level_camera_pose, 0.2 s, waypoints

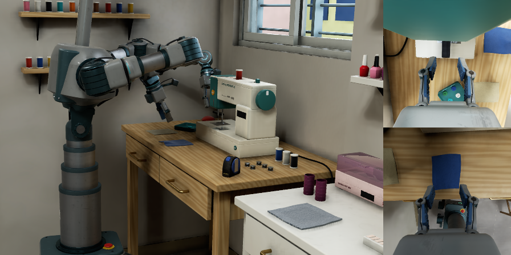R -98 439 2298, 37 91 17, 41 0 -91, 54. L 103 409 2478, 17 90 -40, -91 0 -41, 46. Camera 556, 0 20 98, 100 -2 0
R476610825537591517541500409054 L526602870517590460409500459046

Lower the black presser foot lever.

L523595875518590460409499459046
